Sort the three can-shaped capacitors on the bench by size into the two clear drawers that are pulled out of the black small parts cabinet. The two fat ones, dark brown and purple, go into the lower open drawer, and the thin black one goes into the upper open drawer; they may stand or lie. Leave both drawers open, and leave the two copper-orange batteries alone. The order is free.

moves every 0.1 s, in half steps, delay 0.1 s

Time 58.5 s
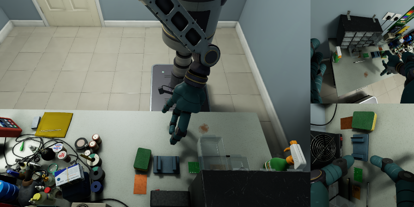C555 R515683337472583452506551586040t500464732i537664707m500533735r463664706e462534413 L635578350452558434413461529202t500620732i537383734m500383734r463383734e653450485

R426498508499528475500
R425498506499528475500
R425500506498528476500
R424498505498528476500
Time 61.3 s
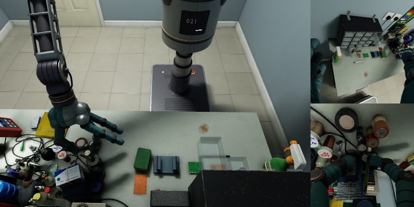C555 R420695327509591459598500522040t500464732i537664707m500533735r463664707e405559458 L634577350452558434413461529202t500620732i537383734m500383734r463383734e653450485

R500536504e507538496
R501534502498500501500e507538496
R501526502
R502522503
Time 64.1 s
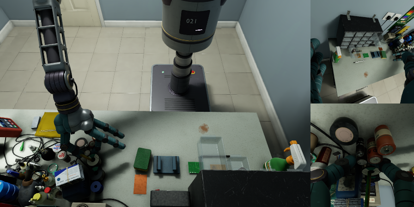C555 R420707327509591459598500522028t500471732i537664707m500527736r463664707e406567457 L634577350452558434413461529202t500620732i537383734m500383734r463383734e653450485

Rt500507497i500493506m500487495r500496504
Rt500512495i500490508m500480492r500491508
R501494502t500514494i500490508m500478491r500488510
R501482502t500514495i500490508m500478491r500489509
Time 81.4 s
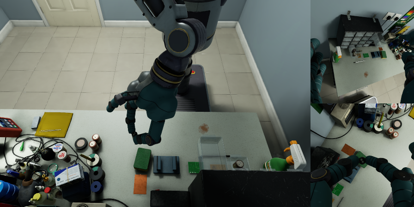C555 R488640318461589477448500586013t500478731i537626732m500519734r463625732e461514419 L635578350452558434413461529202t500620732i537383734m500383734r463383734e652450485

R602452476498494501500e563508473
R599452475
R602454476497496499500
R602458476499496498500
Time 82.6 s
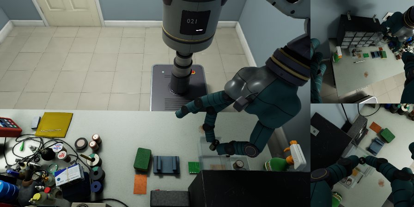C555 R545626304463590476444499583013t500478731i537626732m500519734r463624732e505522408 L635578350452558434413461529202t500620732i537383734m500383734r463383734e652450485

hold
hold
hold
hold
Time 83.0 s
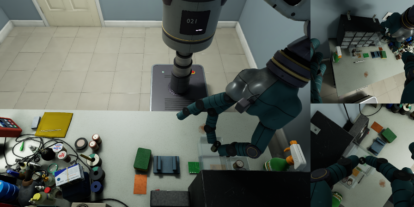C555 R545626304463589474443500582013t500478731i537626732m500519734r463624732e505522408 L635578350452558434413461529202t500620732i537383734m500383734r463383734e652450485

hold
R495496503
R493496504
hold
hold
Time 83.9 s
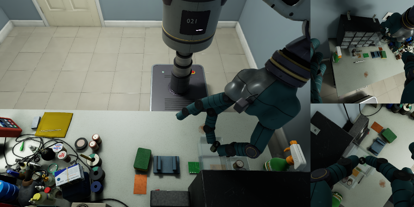C555 R545628304463589475443500582013t500478731i537626732m500519734r463624732e505523407 L635578350452558434413461529202t500620732i537383734m500383734r463383734e652450485

R499544503
R498534504
R498520504
R498510504
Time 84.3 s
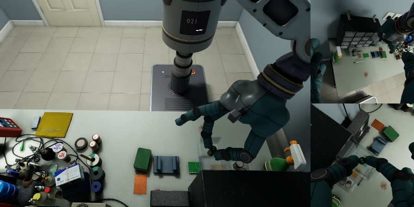C555 R545637304463589474443500582013t500478731i537626732m500519734r463624732e505527406 L635578350452558434413461529202t500620732i537383734m500383734r463383734e652450485

R498502504500498500500
hold
hold
hold
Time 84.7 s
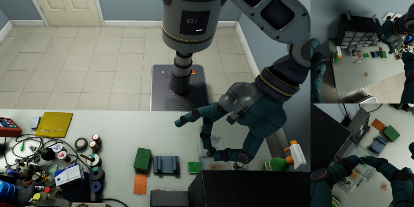C555 R545638304463589474442500582013t500478731i537626732m500519734r463624732e505528406 L635578350452558434413461529202t500620732i537383734m500383734r463383734e652450485

hold
R499496503
hold
hold
R499496503
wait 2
Rt500507498m500490497
Rt500501500m500499500
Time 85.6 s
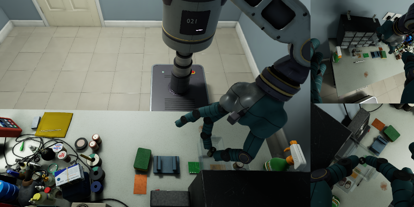C555 R545638304463589474442500582014t500477731i537626732m500519734r463624732e506528406 L635578350452558434413461529202t500620732i537383734m500383734r463383734e652450485

Rt500499500m500501500
Rt500498500m500501500
Rt500498499m500501499
Rt500497499m500502499
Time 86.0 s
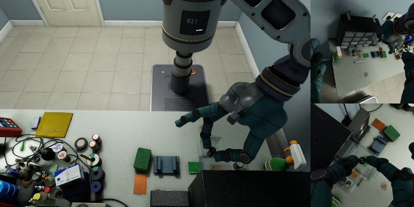C555 R545638304463589474442500582018t500475732i537626732m500522735r463624732e506528406 L635578350452558434413461529202t500620732i537383734m500383734r463383734e652450485

Rt500496499m500504499
Rt500497500i500509495m500504500r500509496
Rt500498501i500521488r500521489
Ri500522487r500522487
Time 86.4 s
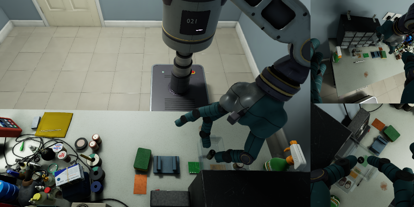C555 R545638304463589474442500582025t500472731i537635727m500525734r463634728e506528406 L635578350452558434413461529202t500620732i537383734m500383734r463383734e652450485

R498488504t500499501i500521486m500501501r500521486
R497472506i500518487r500519486e496502500
R498454513i500513489e493486504
R498438524i500508493r500509493e489470509
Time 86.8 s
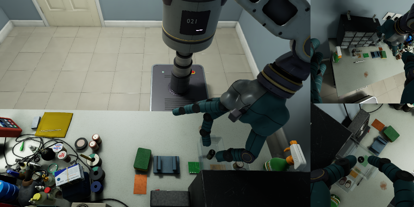C555 R545634305463589474442500582027t500471732i537660710m500527735r463659711e504526407 L635578350452558434413461529202t500620732i537383734m500383734r463383734e652450485

R499428538r500505496
R499426554
R498434564i500501499
R499450565
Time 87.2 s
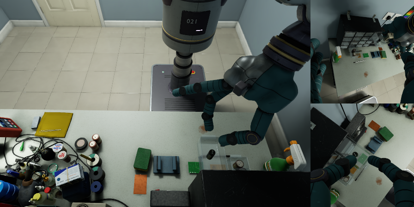C555 R545620315463589472442501581027t500471732i537663707m500527735r463664707e497513411 L635578350452558434413461529202t500620732i537383734m500383734r463383734e652450485

R498468557
R497482543
R497490527
R498496513
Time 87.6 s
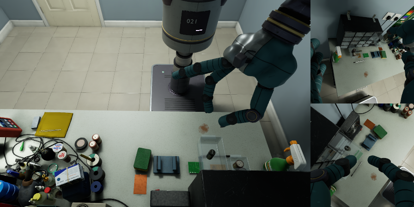C555 R545616324463589473442501581027t500471732i537664707m500527735r463664707e493506414 L635578350452558434413461529202t500620732i537383734m500383734r463383734e652450485

hold
hold
hold
hold
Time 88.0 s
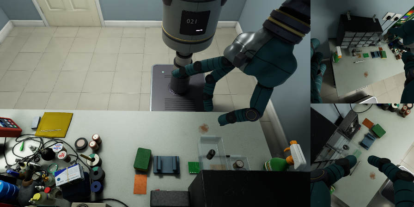C555 R545616324463589474442500582027t500471732i537664707m500527735r463664707e494507414 L635578350452558434413461529202t500620732i537383734m500383734r463383734e652450485

hold
R498496504
hold
hold
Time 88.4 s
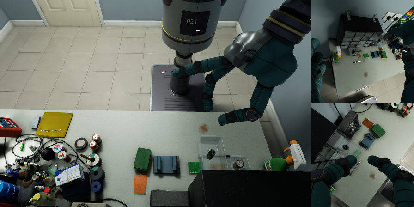C555 R545616324463589474442500582027t500471732i537664707m500527735r463664707e494507414 L635578350452558434413461529202t500620732i537383734m500383734r463383734e652450485

hold
hold
hold
hold
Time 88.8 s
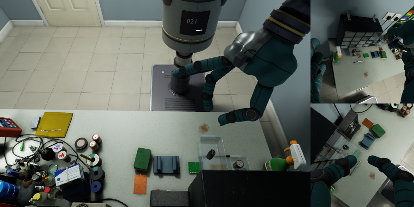C555 R545616324463589474442500582027t500471732i537664707m500527735r463664707e494507414 L635578350452558434413461529202t500620732i537383734m500383734r463383734e652450485

done
